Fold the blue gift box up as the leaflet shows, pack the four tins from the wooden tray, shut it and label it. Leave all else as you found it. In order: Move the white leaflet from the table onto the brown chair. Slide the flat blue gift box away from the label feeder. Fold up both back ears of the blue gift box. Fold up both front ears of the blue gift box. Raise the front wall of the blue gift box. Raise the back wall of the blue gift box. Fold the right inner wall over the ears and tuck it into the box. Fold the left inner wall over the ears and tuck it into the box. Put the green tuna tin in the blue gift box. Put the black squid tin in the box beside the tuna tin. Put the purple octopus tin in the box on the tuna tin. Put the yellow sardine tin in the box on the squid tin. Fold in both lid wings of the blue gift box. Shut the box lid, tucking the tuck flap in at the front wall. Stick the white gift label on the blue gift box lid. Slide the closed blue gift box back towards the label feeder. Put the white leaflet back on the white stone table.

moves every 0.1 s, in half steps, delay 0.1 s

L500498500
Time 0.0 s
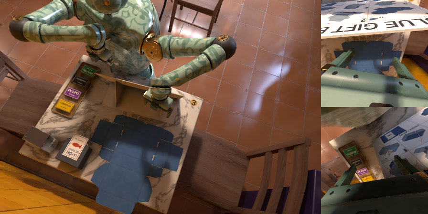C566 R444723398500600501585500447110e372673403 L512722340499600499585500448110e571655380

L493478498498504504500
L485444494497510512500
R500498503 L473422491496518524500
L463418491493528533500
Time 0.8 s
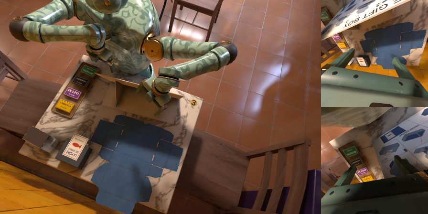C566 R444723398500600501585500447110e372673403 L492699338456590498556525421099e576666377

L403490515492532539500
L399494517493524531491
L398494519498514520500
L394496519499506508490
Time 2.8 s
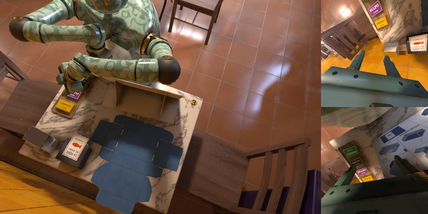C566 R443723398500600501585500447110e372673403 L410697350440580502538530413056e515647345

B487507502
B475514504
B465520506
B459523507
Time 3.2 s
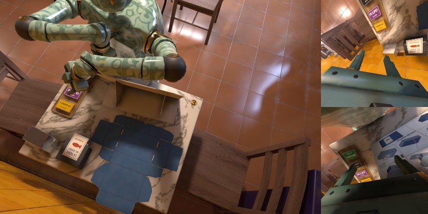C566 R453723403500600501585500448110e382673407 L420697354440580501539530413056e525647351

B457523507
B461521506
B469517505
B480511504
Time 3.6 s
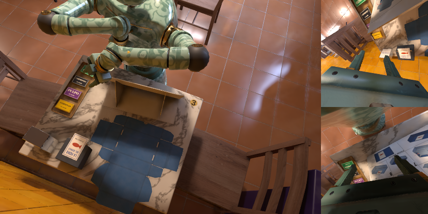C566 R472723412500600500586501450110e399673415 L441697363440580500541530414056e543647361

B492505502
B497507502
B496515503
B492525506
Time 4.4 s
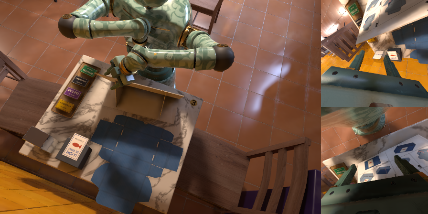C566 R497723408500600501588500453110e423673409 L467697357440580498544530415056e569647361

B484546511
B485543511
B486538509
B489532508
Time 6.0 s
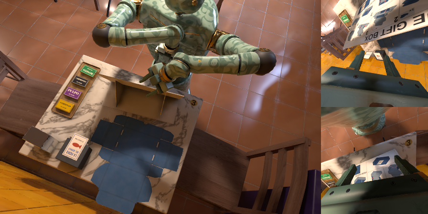C566 R524723404500600501590500456110e452672402 L496697352440580495547530417056e601647359

R501482502e499462516 Le499496496
R500478503e501458517 Le498496494
R500474503e501456517 L500502500e498492494
R501468502e500452520 Le498488497
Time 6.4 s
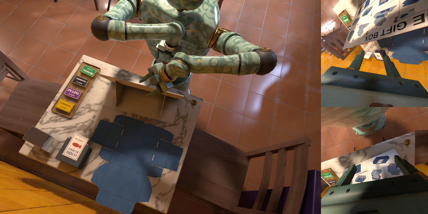C566 R524718404500600501590501456110e452663405 L496697352440580495547530417056e600645358

R501464502e502448522 Le498486497
R501462502498500501500e502448522 Le499486496
R500458500e502446522 Le499486496
R501456502e502448522 Le498488494
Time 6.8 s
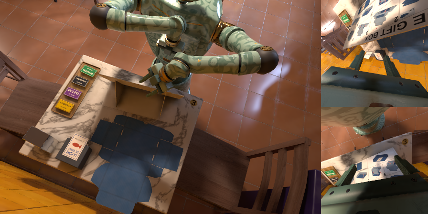C566 R524710404499600500590501456110e453652410 L496697352440580495547530417056e600642358

R501456502e502446522 L500498503e499488496
R500456500e502448522 Le499490496
R500456500e500450520 Le499492496
R500458500e502452519 L500498500e500490497
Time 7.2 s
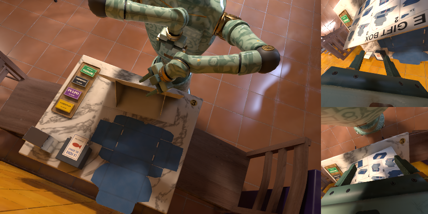C566 R524699404499600500590501456110e454641414 L496697352440580495547530417056e600640357

R500462500e501454517 Le500492497
R500464500e502456516 L501498502501500502500e500492497
R500468500e501458514 L500496500e500490500
R501474502e501464512 Le497490500
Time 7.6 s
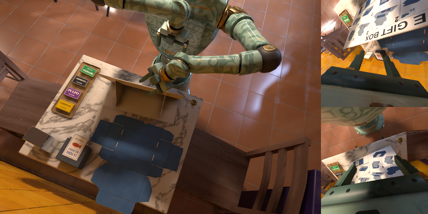C566 R524693404499600500590501456110e454631418 L496697352440580496547531417056e599638356

R501478502502500499500e502470509 L500498503e497492500
R500484500e501478507 Le500496497
R498490501e499486506
L500498500
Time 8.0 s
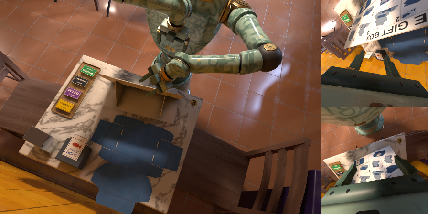C566 R524689404500600501590501456110e454626419 L496697352440580496547531417056e599637356

hold
hold
hold
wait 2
L502498499497500500500
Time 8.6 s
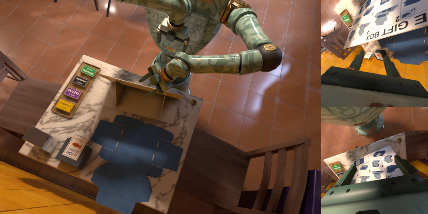C566 R524689404500600501590500456110e454626419 L496697352440580495547531417056e599637356

L504496492494502502500
L506492485490504503500
L511488479484506502500e514490505
L515484471478510504500e518486507
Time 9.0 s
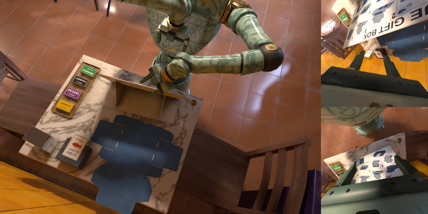C566 R524689404500600501590500456110e454626419 L498695348439578490544523413056e601636356

L519478462471512505500e527482509
L524474456466514506500e531482511
L528470451461516505500e538480513
L531464448455520504500e541484514
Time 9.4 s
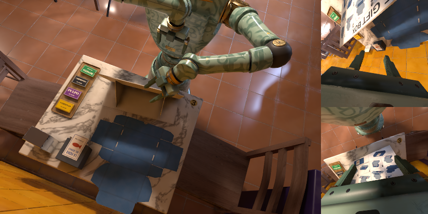C566 R524689404500600501590500456110e454626419 L502691340435573479534504406056e608633359

L536458449450522504500e545480518
L542454450444524503500e552484521
L546450452440526501500e557486524
L550446456436530499500e560486529
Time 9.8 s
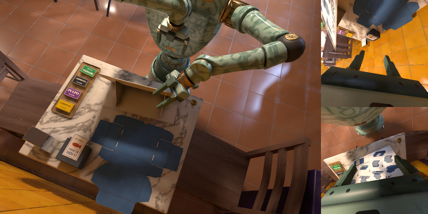C566 R524689404500600501590500456110e454626419 L513680328428559463515461409056e618629363

L553444464432532497500e563490532
L553444474428534495500e564496534
L555444485425534492500e567502537
L556446497421536490500e569508540
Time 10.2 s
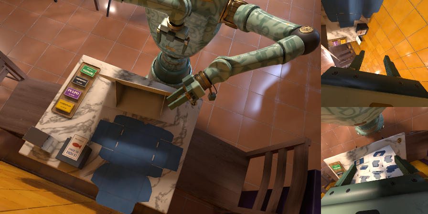C566 R524689404500600501590500456110e454626419 L524668324420541455491419442056e632628371

L555452508419538490500e570516542
L551458524415540488500
L547464537412542487500
L540472552409542487500
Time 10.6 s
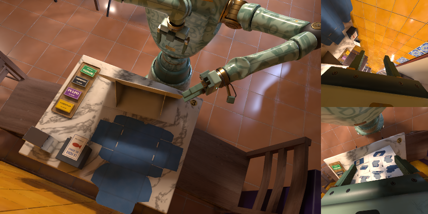C566 R524689404500600501590500456110e454626419 L535660330411522461474404506056e647633380

L534482567406544487500
L529490579402546488500
L522498584396544490500
L518504575389536495500
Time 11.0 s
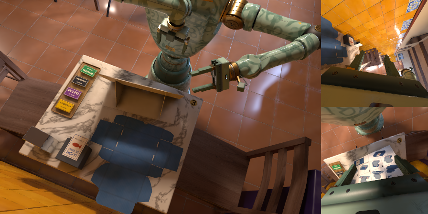C566 R524689404500600501590500456110e454626419 L540659344403511477476431568056e658646388

L516506546389522500500
L512502509399504507500
L503492475428490518500
L491478446487482533500
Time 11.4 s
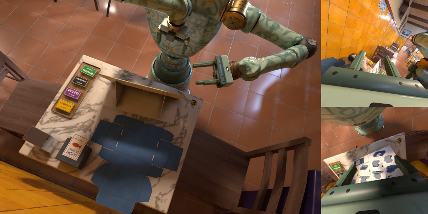C566 R524689404500600501590500456110e454626419 L542659348402493481482491598056e661669390

L484478421565486551500
L481482411621498561500
L478494413641510560500
L476506420641518558500
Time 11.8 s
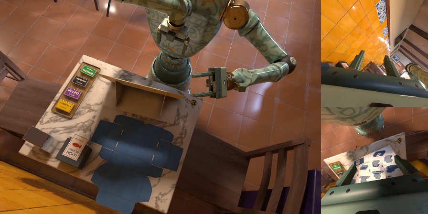C566 R524689404500600501590501456110e454626419 L537656329411474464501418557056e650687382

L473518430636520554500e445544469
L469524438630522551500
L462528451625526547500
L455530464624528546500
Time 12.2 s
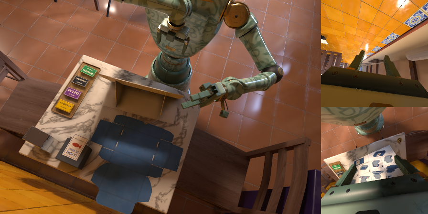C566 R524689404500600501590501456110e454626419 L528661317412479457538413467056e639694375

L448530479622530542500e446526476
L441526493619534539500e442524477
L435518505614538536500e442516477
L431512518610540531500e443508476
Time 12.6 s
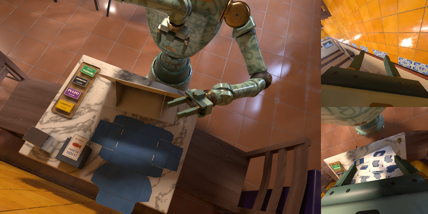C566 R524689404500600501590501456110e454626419 L517666316408486464539473412056e627699370

L426508532604542523500e442502474
L419508545594544510500e440492471
L415514563575548490500e436478466
L424522574548550470500
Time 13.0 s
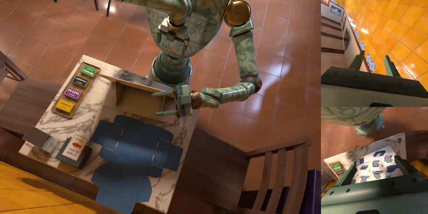C566 R524689404500600501590501456110e454626419 L499669325401497488509540409056e613697364

L442526575523546462500
L461528571507542459500
L478526563499538460500
L489522557496536462500
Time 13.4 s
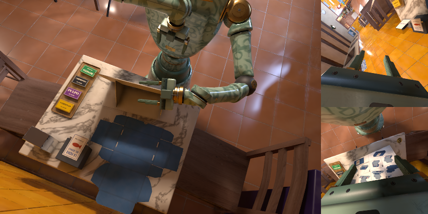C566 R524689404500600501590501456110e454626419 L489674340405524520494550413056e603688358

L496518551495534464500
L504514545493532465500
L509510538491530466500
L515508532490526470500
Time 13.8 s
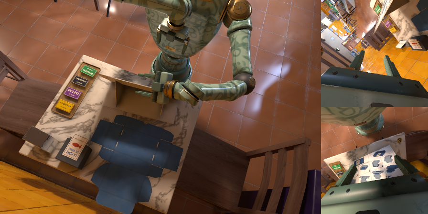C566 R524689404500600501590501456110e454626419 L490677349421548539487548414056e596677354

L517506525490524475500
L518504519492520476500
L517502515490518477500
L517500512490516480500
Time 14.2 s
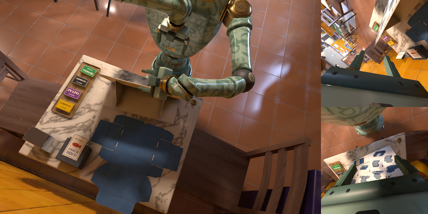C566 R524689404500600501590501456110e454626419 L493679354438563546482546413056e591669353

L517498509492514483500
L515496506495512486500
L512498503494510489500
L510498503494506492500e489488499
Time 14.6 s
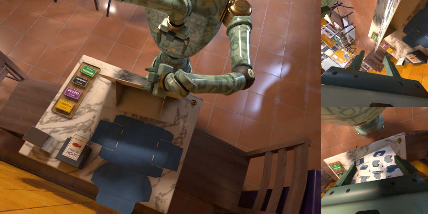C566 R524689404500600501590501456110e454626419 L496678355449572548478543412056e589664352

L507498502495504494500e493496501
L504498502
L501498502499502498500
hold
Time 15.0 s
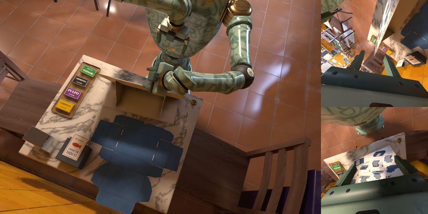C566 R524689404500600501590500456110e454626419 L497678355453574547478542412056e588663352

hold
hold
L495538509
L489578516502498499500
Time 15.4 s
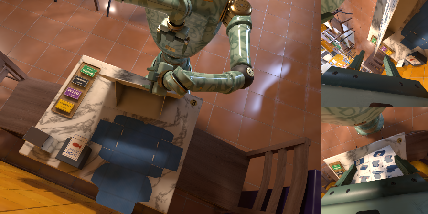C566 R524689404500600501590500456110e454626419 L497681356453574547478542412056e587665353

L485602519
L483602521
L476596528
L470586533
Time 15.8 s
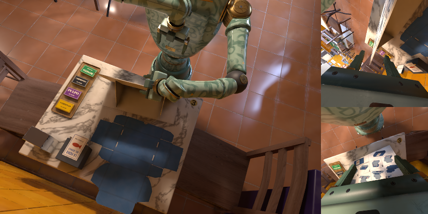C566 R524689404500600501590501456110e454626419 L493702360453574548478543412056e587678354

L470568533
L474546528
L485522517
L495506506
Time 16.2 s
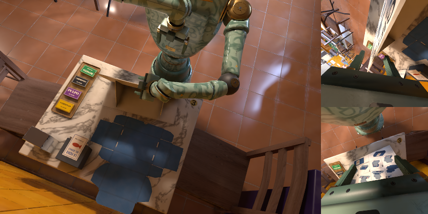C566 R524689404500600501590500456110e454626419 L487713366453574548478543412056e583685357

hold
L500498500500500500460
L500498500500500500460
L501500502500500500461
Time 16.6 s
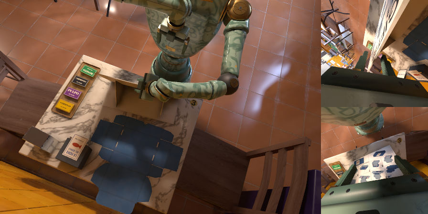C566 R524689404500600501590500456110e454626419 L487713366453574548478543412016e583685357

hold
hold
hold
L500494500
L503466500
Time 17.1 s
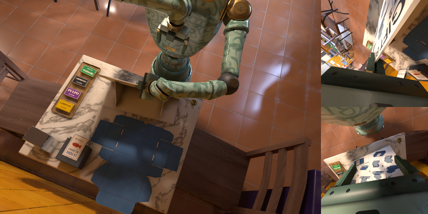C566 R524689404500600501590500456110e454626419 L487713366453575547478542412003e583685357

L501432502
R501498502 L501404502
L501392502
L506386498500496503500
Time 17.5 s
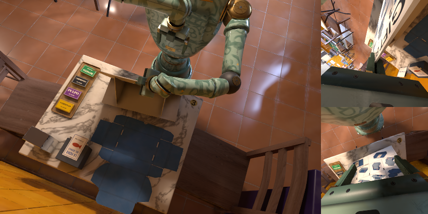C566 R524689404500600501590500456110e454626419 L488698366454575548479543412003e582674354

L514392492500492503500
L538410481500482503500
L563432467501474502500
L584460455501468502500
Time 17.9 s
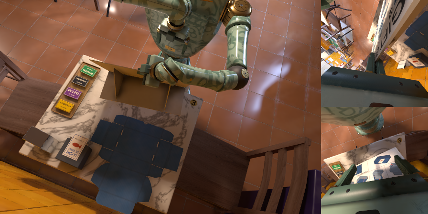C566 R524689404500600501590500456110e454626419 L495676361447574541490542410003e591663352

L592484449500468500500
L596496448500468500500
L596500448502468499500
L598500447502466499500
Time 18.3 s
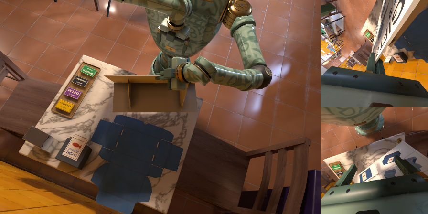C566 R524689403500600501590500456110e454626419 L515674350439574527512542410003e613663355

L598500447500466500500
L596500448500468500500
L595500446502468499500
L595498446502468499500
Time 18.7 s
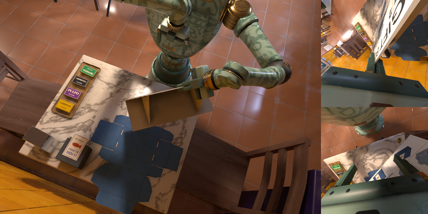C566 R524689404500600501590500456110e454626419 L534674340434574513531542415003e632663362

L598498447500468500500
L598498447500468500500
L592498452500468500500
L557498469500480500500
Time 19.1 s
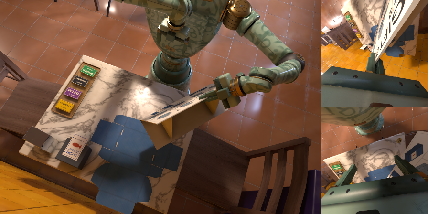C566 R524689404500600501590500456110e454626419 L557675327433574495553542426003e646662372

L520498490
hold
L497496502501500502500
L507496499501498502500
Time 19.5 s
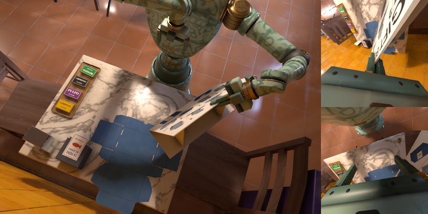C566 R524689403500600501590500456110e454626419 L559675326434574493555542428003e647662373

L541498481501486502500
L577498458501474502500
L598498447500468500500
L601496447502466499500
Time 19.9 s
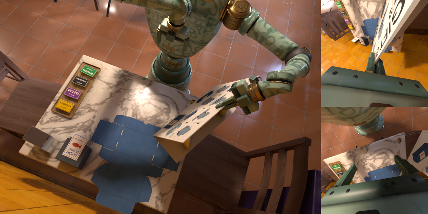C566 R524689403500600501590500456110e454626419 L570675320434574485563543435003e653661379

L598496447500466500500
L598500447500466500500
L598514450500466500500
L590532453501468502500
